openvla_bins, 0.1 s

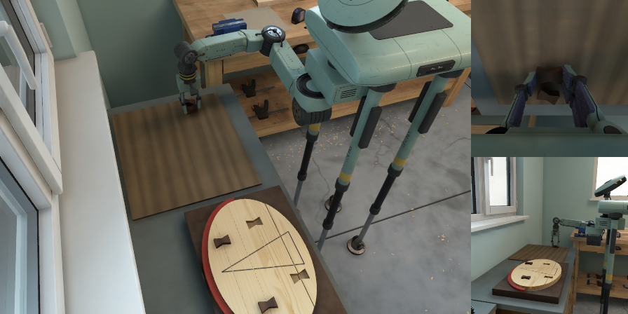R -180 -210 1555, 0 66 75, -94 25 -22, 45. Base. Camera 1097, 1 -65 -76

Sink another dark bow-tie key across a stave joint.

129 119 114 128 128 128 74 128 128 128
